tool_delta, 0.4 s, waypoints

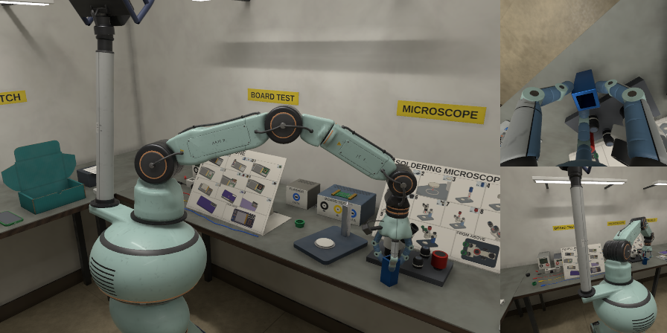R 399 613 977, 0 100 -1, 28 1 96, 38, tips 0 -26 146, 23 14 146, -23 14 146. Base. Camera 686, 0 31 95, 100 1 0

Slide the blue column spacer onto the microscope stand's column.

R500500493500500500485t500514494i485490493m516490492
